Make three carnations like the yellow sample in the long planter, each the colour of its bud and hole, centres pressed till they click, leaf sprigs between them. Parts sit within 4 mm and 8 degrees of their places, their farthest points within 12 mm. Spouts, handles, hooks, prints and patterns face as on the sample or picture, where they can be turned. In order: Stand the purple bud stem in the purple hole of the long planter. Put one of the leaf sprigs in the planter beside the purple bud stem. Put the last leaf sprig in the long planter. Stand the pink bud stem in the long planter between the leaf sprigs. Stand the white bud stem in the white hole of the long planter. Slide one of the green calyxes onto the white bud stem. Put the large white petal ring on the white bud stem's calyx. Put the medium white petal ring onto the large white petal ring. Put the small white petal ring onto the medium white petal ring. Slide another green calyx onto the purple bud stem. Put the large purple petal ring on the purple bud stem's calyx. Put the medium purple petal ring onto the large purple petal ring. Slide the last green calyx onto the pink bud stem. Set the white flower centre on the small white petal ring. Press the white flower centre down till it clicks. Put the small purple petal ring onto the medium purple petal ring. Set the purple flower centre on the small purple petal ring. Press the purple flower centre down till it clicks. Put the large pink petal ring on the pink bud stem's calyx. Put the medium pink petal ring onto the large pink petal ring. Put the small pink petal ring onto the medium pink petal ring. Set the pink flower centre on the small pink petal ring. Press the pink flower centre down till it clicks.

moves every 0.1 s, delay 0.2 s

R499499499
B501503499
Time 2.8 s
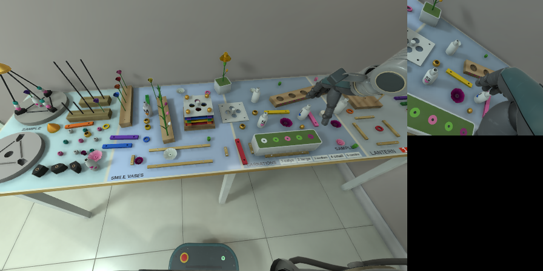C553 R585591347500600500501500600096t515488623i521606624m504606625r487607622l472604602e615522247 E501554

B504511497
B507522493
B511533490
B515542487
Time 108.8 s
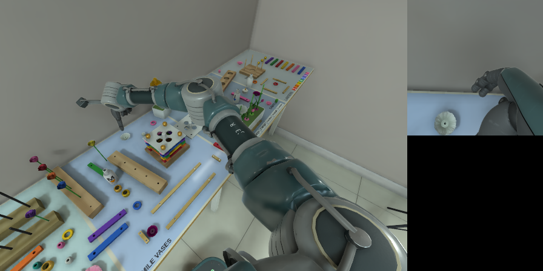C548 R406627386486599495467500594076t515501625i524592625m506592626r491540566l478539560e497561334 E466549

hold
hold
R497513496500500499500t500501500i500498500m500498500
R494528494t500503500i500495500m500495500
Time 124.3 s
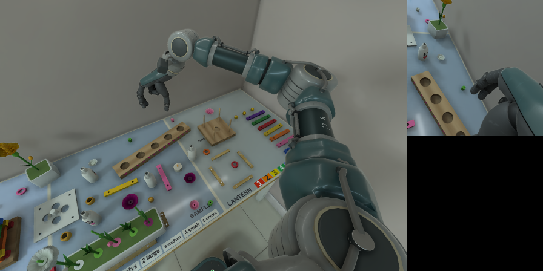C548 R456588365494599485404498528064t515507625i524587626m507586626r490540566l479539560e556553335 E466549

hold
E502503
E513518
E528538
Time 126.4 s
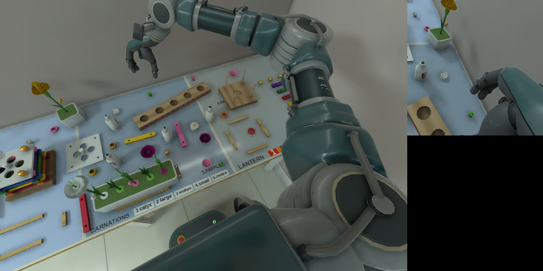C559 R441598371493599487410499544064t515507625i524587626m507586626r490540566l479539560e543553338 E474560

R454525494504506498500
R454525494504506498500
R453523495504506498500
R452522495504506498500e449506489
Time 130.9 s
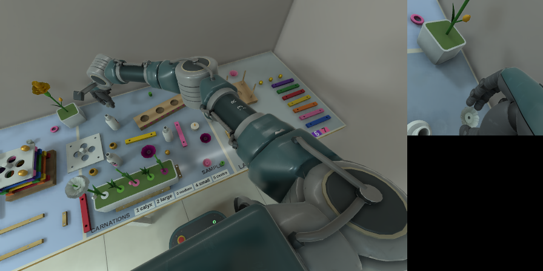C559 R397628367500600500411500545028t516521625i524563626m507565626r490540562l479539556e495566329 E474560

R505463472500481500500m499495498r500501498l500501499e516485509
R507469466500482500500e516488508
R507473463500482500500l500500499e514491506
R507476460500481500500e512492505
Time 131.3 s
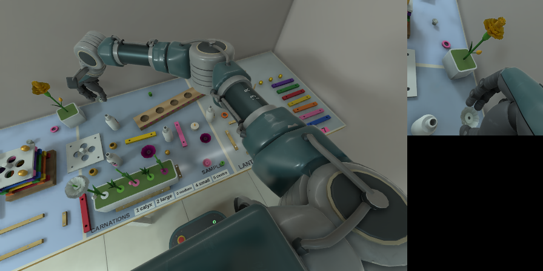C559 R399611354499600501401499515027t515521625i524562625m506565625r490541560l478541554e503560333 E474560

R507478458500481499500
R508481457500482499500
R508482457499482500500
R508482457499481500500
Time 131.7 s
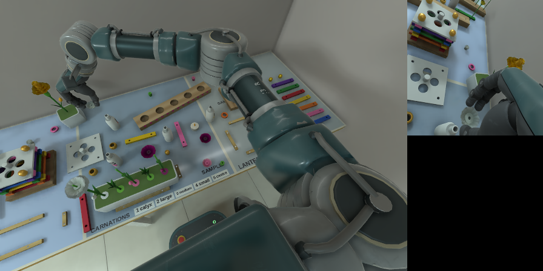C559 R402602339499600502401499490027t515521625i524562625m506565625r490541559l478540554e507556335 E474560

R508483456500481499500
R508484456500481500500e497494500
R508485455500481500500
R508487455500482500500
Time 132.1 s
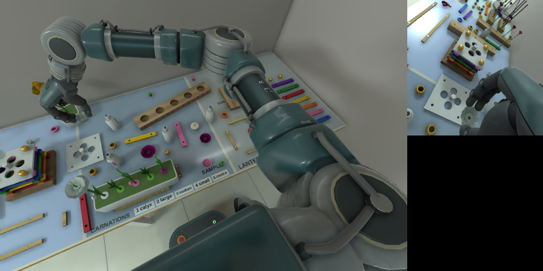C559 R406594321498600502407499462027t515521625i524562625m506565625r490541559l478540554e508554335 E474560

R508488455499482500500
R508489455499481499500
R508490455500481499500t498506499e488498496
R508492454500482500500e488496496
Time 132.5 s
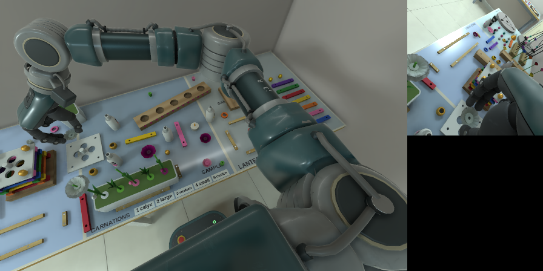C559 R410588299498600501424499435027t515521625i524562625m506565625r490541559l478540554e505554335 E474560

R509495454500482500500
R509501454500481500500
R508505458500483500500
R504506474500489500500
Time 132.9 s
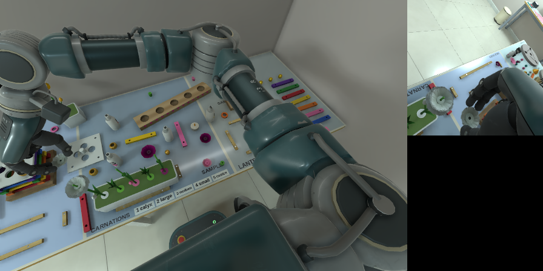C559 R413587282497600501442499418027t514521624i524562625m506565625r490541559l478540554e499554333 E474560

R501504490
R500502499
hold
hold
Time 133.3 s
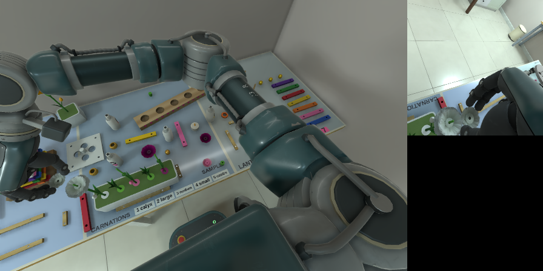C559 R414589276497600500451499413027t514521624i524562625m506565625r490541559l478540554e496556331 E474560

R500500499
hold
hold
hold
R500500500
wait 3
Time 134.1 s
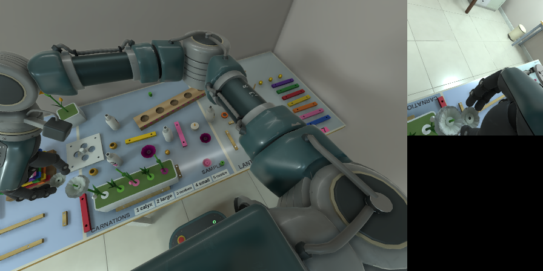C559 R414589276497600500450499413027t514521624i524562625m506565625r490541559l478540554e497556331 E474560

R506507497501500501500t500506499i499500500
R511513495501500503500
R508513496501500503500
R503511498
R500511499
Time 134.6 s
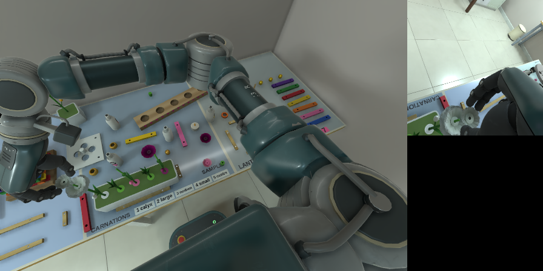C559 R417593275494600502450498413028t514521624i523562625m506565625r490541559l478540554e500558332 E474560

R500510499
hold
hold
R500500498
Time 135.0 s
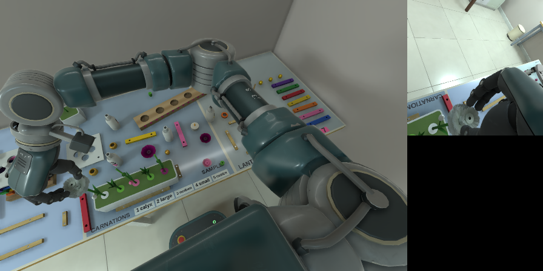C559 R417596275494600502450498413028t514521624i523562625m506565625r490541559l478540554e501561332 E474560

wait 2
R499500499
R499501499t500503499m500497499
R500502499t499500500m500499500
R500503499t500499500i500501500m500501500
Rt500499500i500502500m500502500
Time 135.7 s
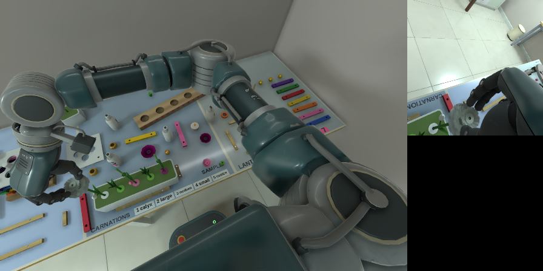C559 R417597275494600502450498413028t515521624i523562625m506565626r490541559l478540554e500561332 E474560

R500501499t500498500i500503500m500503500
Rt500497500i500504500m500503500
R500499499t500493500i500512500m500511500r500500502l500500502
R500497498t501496500r500498503l500500503
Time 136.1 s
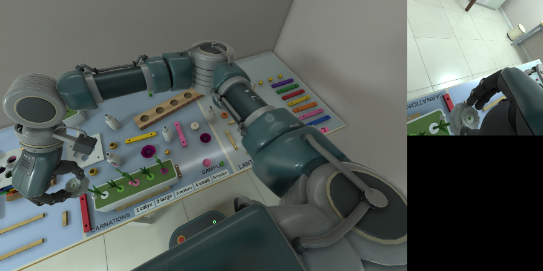C559 R417598275494600502450498413032t514519624i523565625m506567626r490541559l478540554e501561332 E474560

R500493498t501499500i501509500r500498503
R500488498t501502500r500499503e499491501
R510483502500499499500t500502500l500500502e506489504
R527479508500497499500r500500502e521490509
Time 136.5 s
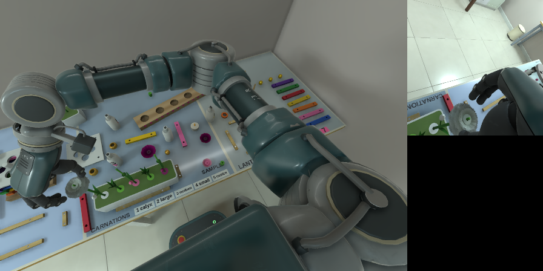C559 R417595275494600502450498413047t515515624i524577625m506578626r490540563l478540557e500559332 E474560

R542481514500495499500r500500502e537494513
R550489516499495499500l501499502e544499512
R552496517499495498500
R552500517500494498500
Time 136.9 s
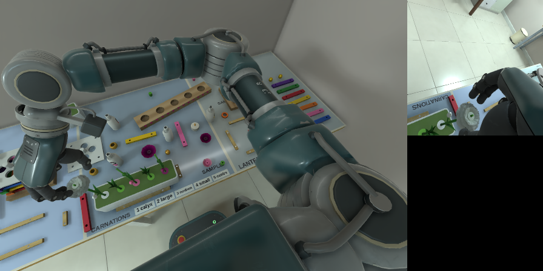C559 R433588280495600501456499410046t515516624i524577625m506578626r490540565l478540559e514556337 E474560

R552503516500494498500
R552505516499495498500
R552507517499495498500e555505496
R552509517500494498500e554504492
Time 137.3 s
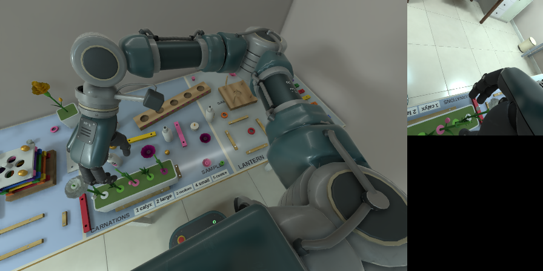C559 R453588287496600501462499407046t515516624i524577625m506578626r490540566l479539560e536560338 E474560

R552510516500494498500e554504488
R551511516500494498500e553503484
R551513516500495498500e553501480
R550516516500497498500e553499476
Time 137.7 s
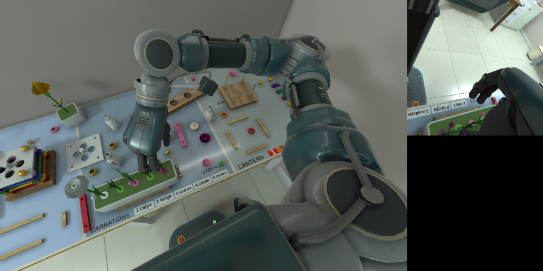C559 R476592294498600500470499405046t515516624i524577625m506578626r490540566l479539560e560561333 E474560

R549520515500498498500e552499472
R547523515e548498469
R541530513e541497470
R534539511
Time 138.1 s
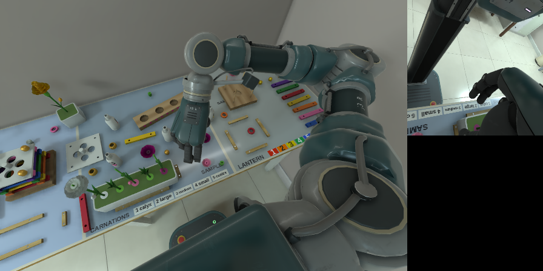C559 R498599301500600500474500403046t515516624i524577625m506578626r490540566l479539560e582560321 E474560

R525546508500500500500
R515551504
R507542501
R502521500
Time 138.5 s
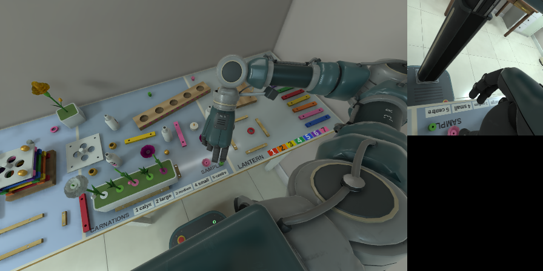C559 R512620306500600499474499403046t515516624i524577625m506578626r490540566l479539560e591562313 E474560

R500506499
hold
hold
hold
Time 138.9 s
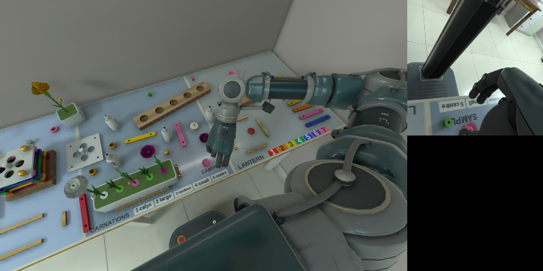C559 R513626306500600500474500403046t515516624i524577625m506578626r490540566l479539560e591564312 E474560

hold
R499499499
hold
R499499499
R499499499
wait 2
R500513499t500505500i500496500m501494499
R500528499
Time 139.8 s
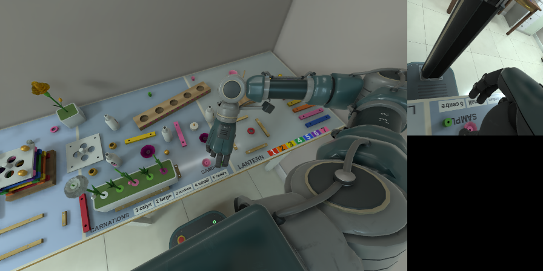C559 R512626307500600500474500403046t515516624i524577625m506578626r490540566l479539560e591563312 E474560

R500535499t500505500i500496500
R500536499t500504500i500496500m500495500
R500530498t500504500i500496500
R500523498t500504500i500496500m500496500
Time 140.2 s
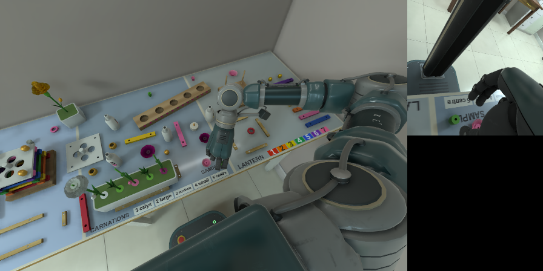C559 R513640307500600499474499403036t515521624i524572625m507571625r490540566l479539560e589569312 E474560

R499514499t500504500i500496500m500496500
R499507499t500505500i500496500m500496500
Rt500505500i500496500m500496500
Rt500505500i500496500m500496500
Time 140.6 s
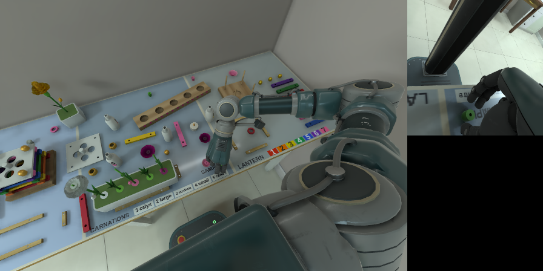C559 R513647307500600500474500403026t515526625i524567625m507566625r490540566l479539560e588572313 E474560

Rt500505500i500496500m500496500
Rt500504500i500496500m500496500
Rt500505500i500496500m500495500
Rt500505500i500496500m500495500
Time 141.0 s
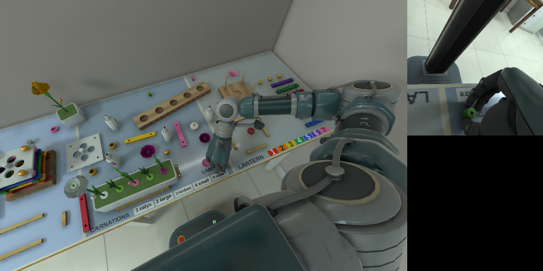C559 R513647307500600500474500403016t515531625i524563625m507562625r490540566l479539560e588572313 E474560

Rt500505500i500496500m500495500
Rt500500499i499500500m500495500
R500498499t500503499i499499500m500499500
R500489499t500507498i499497499m499499499r500501499l500500498e502492501
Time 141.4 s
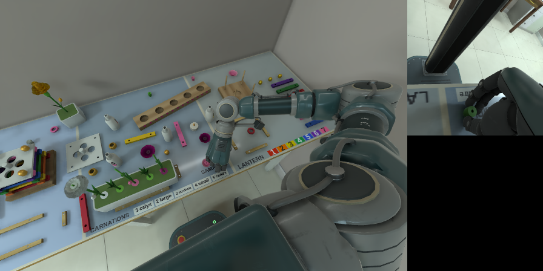C559 R513647307500600500474500403009t515534625i524560626m507557625r490540566l479539560e588571313 E474560

R499478499r500501498
R494465498r500500497l500500497
R488455496t501505499m500498499r500500497
R479454494
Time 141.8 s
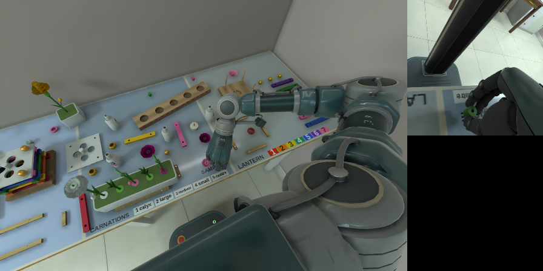C559 R512640306500600500474500403008t515536625i524560626m506557625r491541564l479539558e589568313 E474560

R470458492r499501498l500501498
R465461492
R463462492
R464462491e467495523
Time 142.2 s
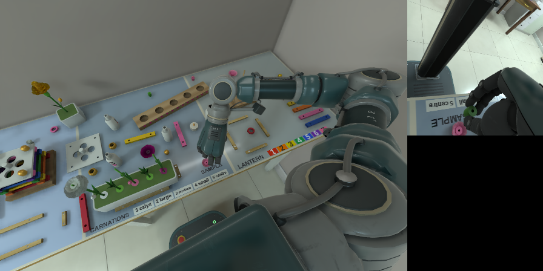C559 R500619304500600500474500403008t515535625i524560626m506557625r490541561l478540555e582567320 E474560

R465461491
R465462491501500500500
R464463491
R461465491
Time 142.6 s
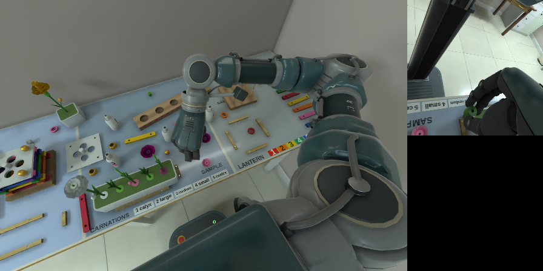C559 R485602301500600500474500403008t515535625i524560626m506557625r490541561l478540555e566564330 E474560

R459469490
R457481489e453491512
R458492489501500500500e456495508
R474499493e475498504
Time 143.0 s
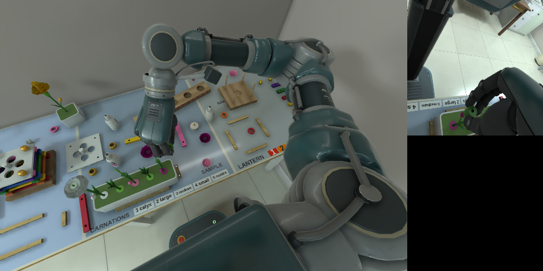C559 R470590298500600500474500403008t515535625i524560626m506557625r490541561l478540555e546560337 E474560

R491502497
R500502499500500501500
hold
hold
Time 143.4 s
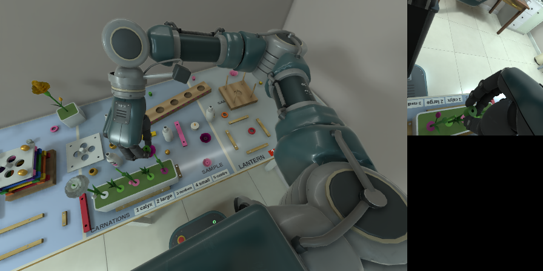C559 R461589296500600501474501403008t515535625i524560626m506557625r490541561l478540555e539559338 E474560

hold
hold
hold
hold
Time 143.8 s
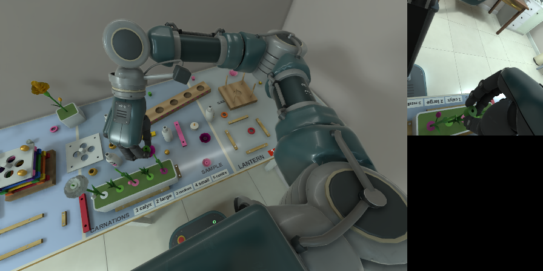C559 R461590296499600501475501403008t515535625i524560626m506557625r490541561l478540555e539560338 E474560

R500500498
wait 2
R500500499
R500501499
R503506500498500500500
R505511501496500500500
R504512501
R501511499
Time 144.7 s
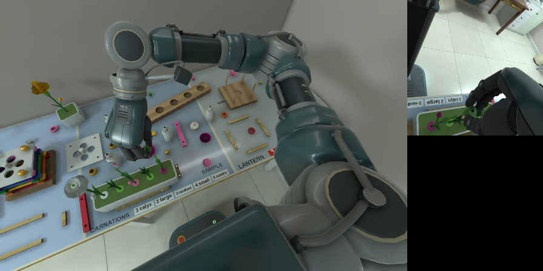C559 R462591296499600499474499403008t515535625i524560626m506557625r490541561l478540555e541562337 E474560

R499510498
R499510498
hold
R500502499
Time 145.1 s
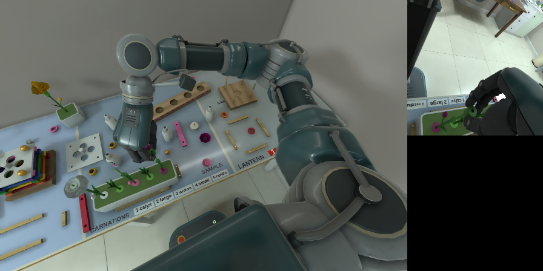C559 R462596297499600497475497403008t515535625i524560626m506557625r490541561l478540555e542565337 E474560

Rt500504499
hold
R499502498t500503499i500497499
R499514499t500501500i500499500m500499500
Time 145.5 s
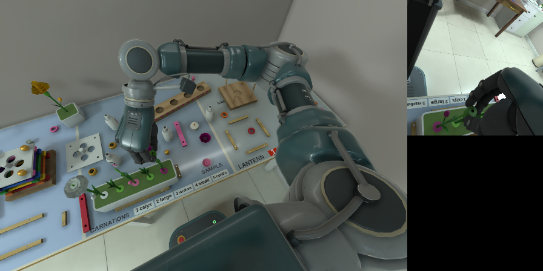C559 R462597297499600497474497403008t515535625i524560626m506557625r490541561l478540555e542565337 E474560

R499526499t501500500i500501500m500501500
R500525499t500499500i500502500m500502500
R500517498t500498500i500503500m500503500
R500508498t500497500i500503500m500503500
